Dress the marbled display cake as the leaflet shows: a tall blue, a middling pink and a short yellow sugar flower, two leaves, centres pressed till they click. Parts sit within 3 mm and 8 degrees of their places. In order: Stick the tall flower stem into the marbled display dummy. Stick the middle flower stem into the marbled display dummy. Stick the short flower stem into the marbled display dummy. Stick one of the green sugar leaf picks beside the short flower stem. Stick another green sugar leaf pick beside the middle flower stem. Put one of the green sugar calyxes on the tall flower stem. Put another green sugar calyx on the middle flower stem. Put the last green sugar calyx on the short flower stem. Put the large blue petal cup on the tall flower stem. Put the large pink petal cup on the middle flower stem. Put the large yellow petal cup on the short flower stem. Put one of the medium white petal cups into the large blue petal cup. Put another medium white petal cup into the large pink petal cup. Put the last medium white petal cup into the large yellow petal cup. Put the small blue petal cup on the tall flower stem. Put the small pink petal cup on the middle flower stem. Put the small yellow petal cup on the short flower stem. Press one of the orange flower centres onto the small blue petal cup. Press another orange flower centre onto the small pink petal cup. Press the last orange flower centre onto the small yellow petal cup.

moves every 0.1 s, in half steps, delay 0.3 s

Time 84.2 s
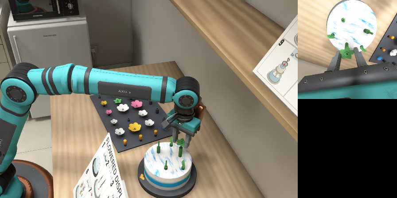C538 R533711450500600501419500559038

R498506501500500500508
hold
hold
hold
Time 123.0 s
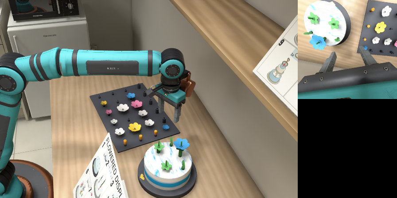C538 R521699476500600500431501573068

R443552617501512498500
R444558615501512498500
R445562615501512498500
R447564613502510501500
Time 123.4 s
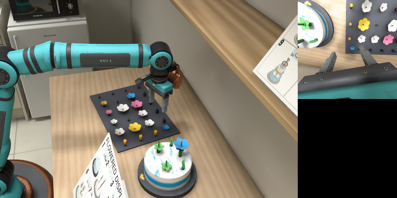C538 R513704494500600500436500577068

R447564612502510501500
R445564611502512501500
R445564610501512498500
R445568608501512498500
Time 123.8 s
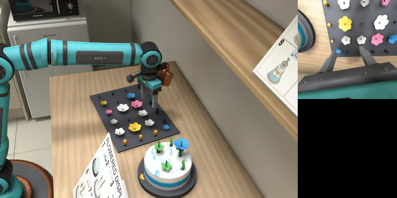C538 R503715517500600499442501581068

R450568601501510498500
R461566579502506501500
R473556554
R487536527
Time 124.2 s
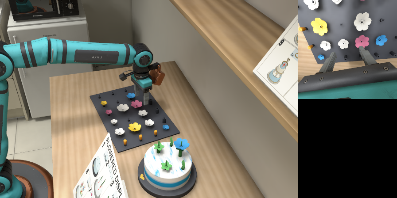C538 R494727535500600499448501585068

hold
hold
hold
hold
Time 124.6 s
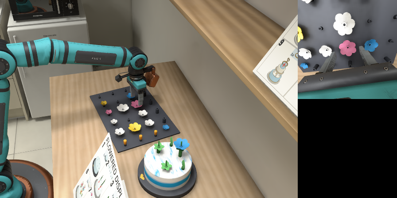C538 R488737547500600500450500586068

hold
R499496495
hold
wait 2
R499498497
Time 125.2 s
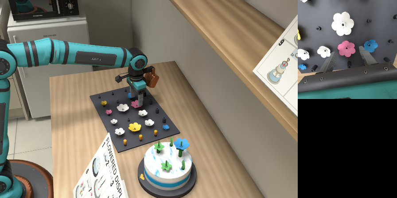C538 R488738547500600500450500586068

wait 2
R499508497500504500497
R499520497500508500497
R499528497500508500497
R499530497
R499526497
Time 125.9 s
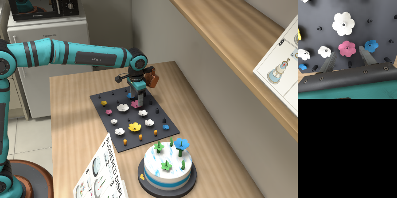C538 R489738546500600500450500587065

R498520499
R498510499
R498504499
hold
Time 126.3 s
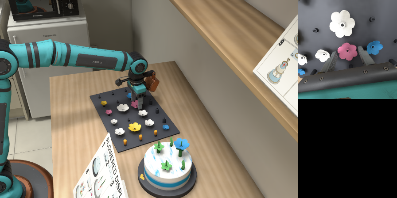C538 R489743546500600500453500588062

R499498497500500500497
R499496497500500500497
R498496499501500498497
hold
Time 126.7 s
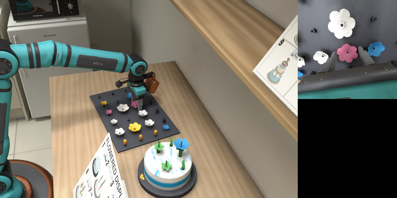C538 R489745546500600500453500588062

R498498499500500500497
hold
R499498497500500500497
hold
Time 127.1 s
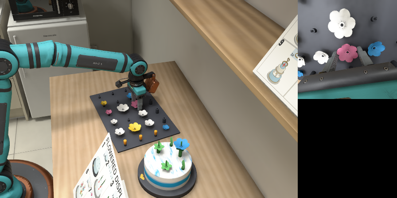C538 R489745546500600500453500588057

R499496497500500500497
hold
R498498499500500500497
R498498499500500500497
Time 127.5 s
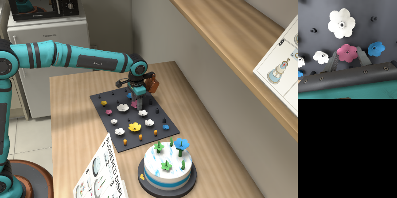C538 R489745546500600500453500588053

R498496499501500498497
R498496499500500500497
R499496497500500500497
R499498497500500500497
R499498497500500500497
R498482499500500500497
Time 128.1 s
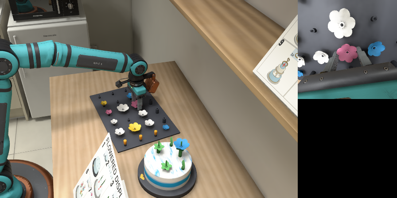C538 R489745546500600500453500588052

R497456496500500500497
R501428485501500498497
R507408461501498498497
R515404433500494500497
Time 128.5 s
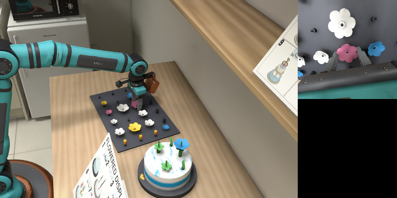C538 R489745546500600500453500588052

R521412409500490500497
R526424394500488500497
R529432383500486500497
R529436380500486500497
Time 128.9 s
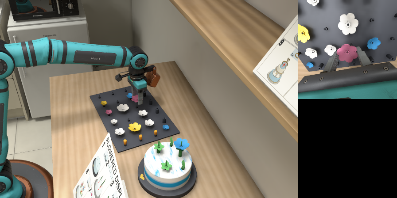C538 R490732541501600500452500588052

R528438379500486500497
R529440378500486500497
R530440378498484499497
R531444377498484499497
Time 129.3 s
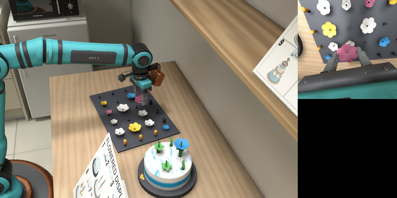C538 R495720523500600500446500584052

R530450375498486499497
R531460372499486502497
R534468370499486502497
R533478368499486502497
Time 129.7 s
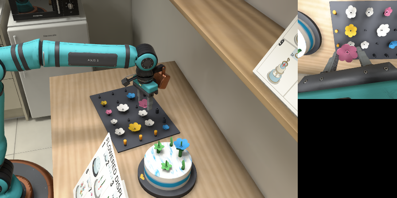C538 R500710503500600501438500579052

R532486368499486499497
R532496369499486499497
R532504372499486499497
R527514388499488499497
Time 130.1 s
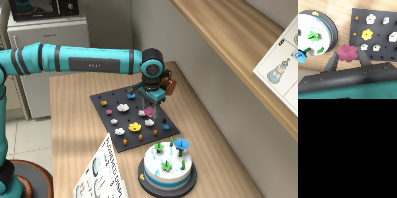C538 R506704481500600501432499573052

R520524417499492499497
R511524449499498501497
R504514478499500501497
R500504492
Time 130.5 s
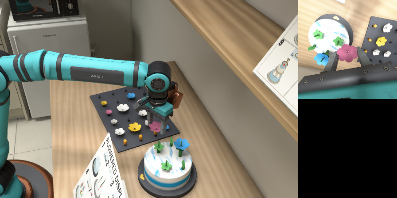C538 R512705460500600501426500568052

hold
hold
hold
hold
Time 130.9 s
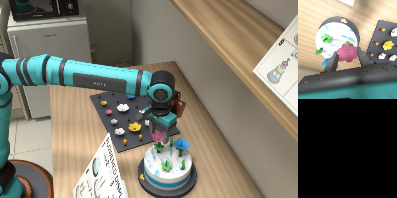C538 R513708453500600500426500567052

R498498504
R497498505
hold
R497498503
R499498501499500499497
R499498501500500500497
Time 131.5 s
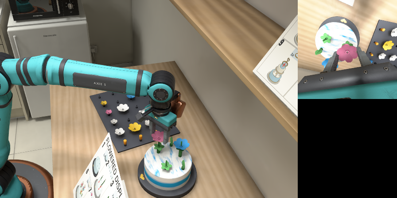C538 R513708453500600500426500567052

R499498501500500500497
R499496501501500499497
hold
R497496500500500500497
R497498500500500500497
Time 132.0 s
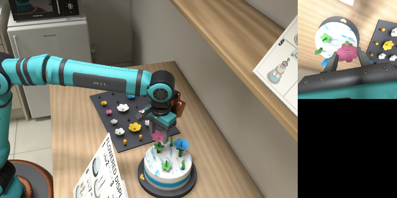C538 R513709454500600500426500567052

hold
hold
hold
R499502501
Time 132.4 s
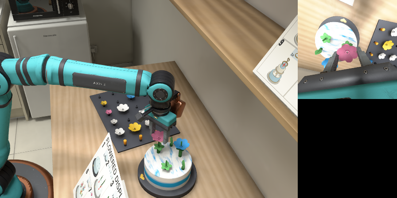C538 R513708454500600500426500567052

R499508501500500500497
R499518501500500500497
R499526501500500500497
R499532501500500500497
R499534501500500500497
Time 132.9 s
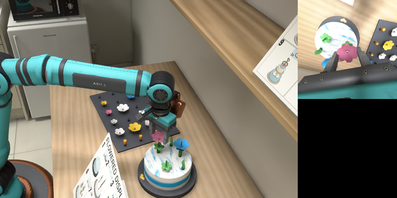C538 R513709454500600500426500567052

R499530501499500499497
R499522501499500499497
R499512501500500500497
R497504500500500500508
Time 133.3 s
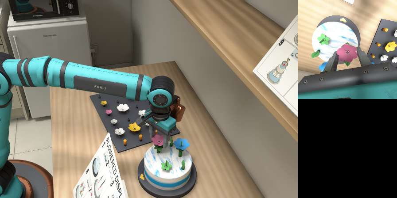C538 R513714454500600501426500567052

hold
hold
hold
hold
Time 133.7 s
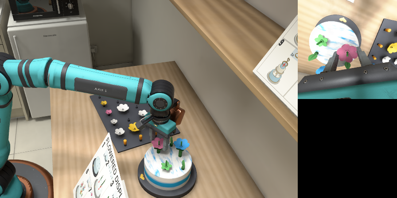C538 R513718454500600500426500567055

hold
R499468501
R496442504500500500508
R491426514
R483436529500498500500
R471470558500488500500
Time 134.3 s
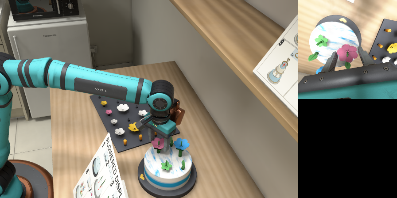C538 R513717453500600500426500567060

R459504583500478500500
R449536603500470500500
R444554609500466500500
R443564611500462500500
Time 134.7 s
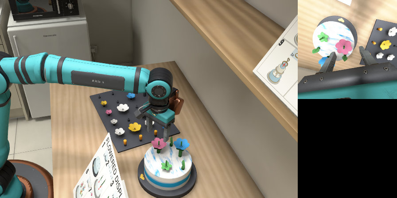C538 R512707456500600500425500566068

R442566612500462500500
R442566612500462500500
R442566612502464499500
R444570607502464499500
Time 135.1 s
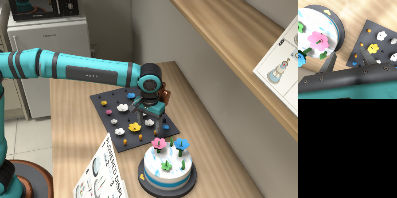C538 R503715475500600500414500550068

R448572601502468499500
R460568578501478502500
R471558553
R483538526
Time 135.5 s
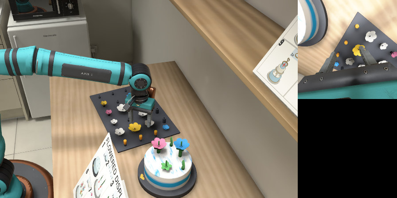C538 R494726494501600500405501530068

R492518510502500500500
R497504503
hold
hold
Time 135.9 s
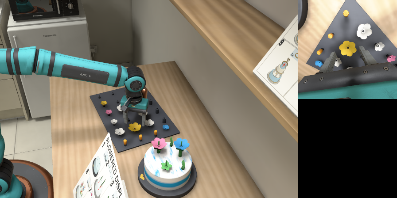C538 R488736504500600499402500521068

hold
hold
R500496498
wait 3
R500508498500496500497
R499520496500494500497
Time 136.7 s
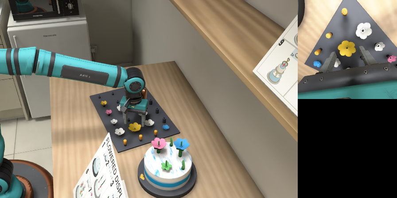C538 R488738505500600500402500521068

R499530496500494500497
R500532498500496500497
R498526500500498500496
R498520500
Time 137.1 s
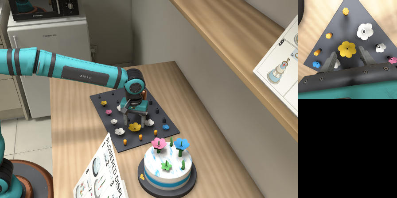C538 R488740505500600500402500519064

hold
hold
hold
R500498498500500500497
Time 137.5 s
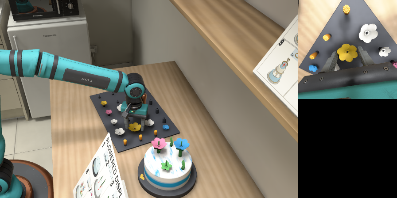C538 R488745505500600500402500518060

R500498498500500500497
R500498498500500500497
R498498500
R498498500500500498497
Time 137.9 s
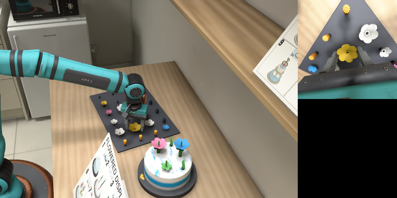C538 R488745505500600500402500518057

hold
R498498500500500500497
hold
R498498500500500500497
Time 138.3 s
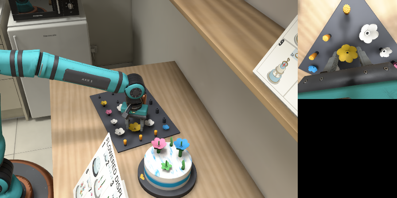C538 R488745505500600500402500518053

R498498498500500500497
R498498498500500500497
R500498498500500500497
R500498500500500500497
R498498500500500500497
R498498500500500500497
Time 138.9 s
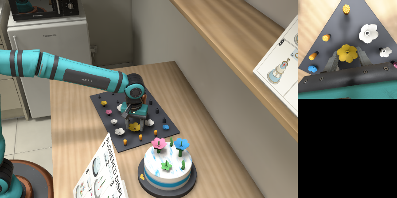C538 R488745505500600500402500518052

R498498498500500500497
R498498498502500500497
R498498498502500500497
R498498498500500498497
R498498498500500498497
R498498498500500500497
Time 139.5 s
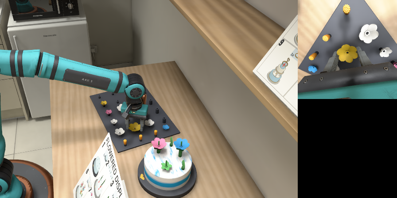C538 R488745505500600500402500518052

R498498498500500500497
R498498500500500500497
R498494500500500500497
R500472500500500500497
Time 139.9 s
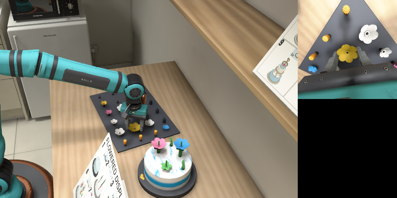C538 R488745504500600500402500518052

R501446494500500500497
R508420478500502500497
R515406457500506500497
R528408432500514500497
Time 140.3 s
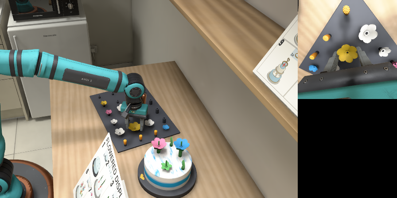C538 R488744505500600500402500518052

R537416414500522500497
R541426401500526500497
R542432397500526500497
R544434393500526500497
